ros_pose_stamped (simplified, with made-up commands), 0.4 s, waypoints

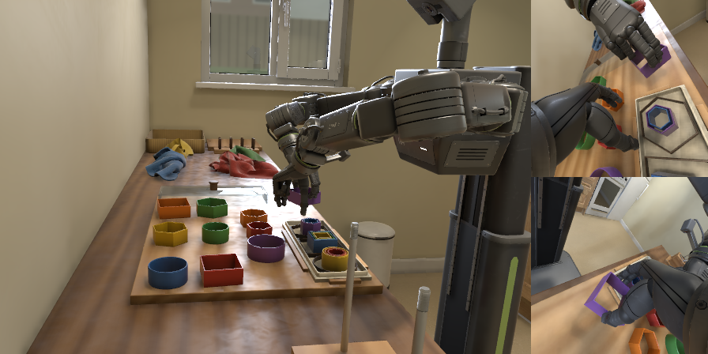R 368 -87 95, 0 -1 -100, -41 91 -1, 57, tips 13 4 105, 20 74 105, 6 73 105, -8 33 49, -18 33 44. L 427 36 91, 0 0 -100, -45 90 0, 67, tips 13 0 105, 20 -79 106, 5 -79 106, -9 -34 53, -18 -34 48. Base. Camera 653 1009 388, -16 -96 -22, -99 15 4
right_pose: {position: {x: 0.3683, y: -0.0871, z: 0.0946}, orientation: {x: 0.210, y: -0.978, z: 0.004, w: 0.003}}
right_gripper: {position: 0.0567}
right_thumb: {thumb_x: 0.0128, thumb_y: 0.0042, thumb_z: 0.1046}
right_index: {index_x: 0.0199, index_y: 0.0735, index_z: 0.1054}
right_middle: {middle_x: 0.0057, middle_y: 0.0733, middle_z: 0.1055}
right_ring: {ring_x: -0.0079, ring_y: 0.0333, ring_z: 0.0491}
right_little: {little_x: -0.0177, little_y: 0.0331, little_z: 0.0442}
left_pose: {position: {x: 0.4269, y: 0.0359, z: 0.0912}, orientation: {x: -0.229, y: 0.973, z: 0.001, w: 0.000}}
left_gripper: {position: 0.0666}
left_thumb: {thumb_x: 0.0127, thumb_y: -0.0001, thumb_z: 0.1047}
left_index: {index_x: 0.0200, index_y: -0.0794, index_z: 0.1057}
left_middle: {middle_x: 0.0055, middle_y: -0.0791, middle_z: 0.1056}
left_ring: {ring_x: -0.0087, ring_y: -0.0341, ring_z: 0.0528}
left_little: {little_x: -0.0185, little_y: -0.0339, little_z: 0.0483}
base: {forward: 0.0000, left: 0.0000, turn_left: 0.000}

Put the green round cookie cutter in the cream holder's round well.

right_pose: {position: {x: 0.3737, y: 0.0320, z: 0.1034}, orientation: {x: 0.107, y: -0.994, z: 0.000, w: 0.001}}
right_gripper: {position: 0.0420}
right_thumb: {thumb_x: 0.0135, thumb_y: 0.0168, thumb_z: 0.1045}
right_index: {index_x: 0.0190, index_y: 0.0679, index_z: 0.1055}
right_middle: {middle_x: 0.0056, middle_y: 0.0666, middle_z: 0.1050}
right_ring: {ring_x: -0.0079, ring_y: 0.0344, ring_z: 0.0474}
right_little: {little_x: -0.0177, little_y: 0.0342, little_z: 0.0434}
left_pose: {position: {x: 0.5493, y: 0.0470, z: 0.0927}, orientation: {x: -0.172, y: 0.985, z: -0.003, w: 0.002}}
left_gripper: {position: 0.0744}
left_thumb: {thumb_x: 0.0122, thumb_y: 0.0043, thumb_z: 0.1045}
left_index: {index_x: 0.0200, index_y: -0.0828, index_z: 0.1056}
left_middle: {middle_x: 0.0054, middle_y: -0.0828, middle_z: 0.1054}
left_ring: {ring_x: -0.0087, ring_y: -0.0341, ring_z: 0.0552}
left_little: {little_x: -0.0184, little_y: -0.0338, little_z: 0.0490}
base: {forward: 0.0000, left: -0.0002, turn_left: 0.000}
